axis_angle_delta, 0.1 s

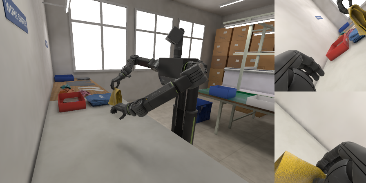R 473 -276 253, 16 0 -99, 99 0 16, 5, tips 10 32 103, 18 49 105, 3 51 105, -11 47 104, -23 45 92. L 591 96 182, 18 -51 -84, -29 79 -55, 39, tips 12 -13 104, 18 -65 105, 3 -65 105, -11 -66 102, -23 -67 92. Base. Camera 865 794 514, -48 -84 -24, -87 49 3

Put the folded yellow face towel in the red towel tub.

right position: 0.1 -0.2 0.0; rotation: 0.97 0.05 -0.25 0.3; gripper: 0.0; thumb: 0.5 1.8 -0.7; index: -0.1 -1.1 -0.5; middle: 0.0 -0.6 -0.3; ring: 0.0 -0.3 -0.2; little: 0.0 0.1 0.0
left position: 0.0 -0.2 0.0; rotation: 0.99 0.11 -0.07 0.2; gripper: 3.9; thumb: 0.0 0.0 0.0; index: 0.0 0.0 0.0; middle: 0.0 0.0 0.0; ring: 0.0 0.0 0.0; little: 0.0 0.0 0.0
base: 0.6 -2.1 0.0
